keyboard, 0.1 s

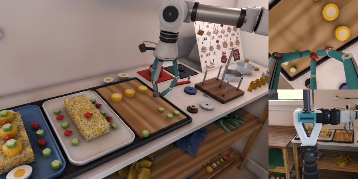R 127 397 656, 0 100 0, 50 0 87, 15, tips 0 -13 199, 12 7 199, -13 7 199. Camera 458, 4 51 86, 100 -9 0

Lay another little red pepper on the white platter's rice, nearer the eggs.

> a25 r4 s8 e3 x3
